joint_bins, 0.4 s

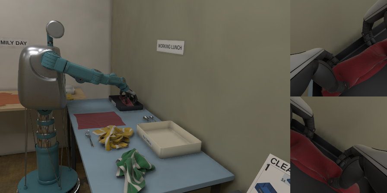R joints 74 -4 -82 34 48 -45 53, 668 1 28, 0 17 -99, 100 0 0, 46, tips 15 16 125, 21 77 125, 4 77 125. L joints 54 8 -31 56 22 -59 25, 667 134 29, 0 -17 -99, -100 0 0, 46, tips 15 -16 124, 21 -78 126, 4 -77 125. Torso joints 344. Base. Camera 49 -1762 551, 38 89 -24, 92 -38 5

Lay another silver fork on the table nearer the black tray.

139 152 131 178 123 97 143 124 128 128 128 128 128 128 128 128 128 130 135 130 156 129 101 132 122 128 128 128 128 128 128 128 128 128 128 128 128 128
